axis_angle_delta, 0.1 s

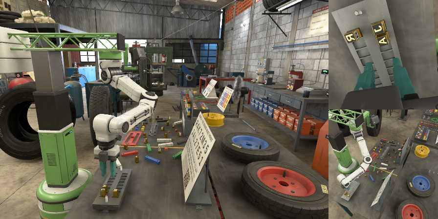R 464 -529 107, 0 -1 -100, -99 10 0, 32. Base. Camera 742 -1266 588, -5 97 -25, 100 5 1

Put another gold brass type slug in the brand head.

position: 1.2 5.1 -0.3; rotation: 0.02 -0.01 -1.00 10.3
base: 0.0 0.0 0.0
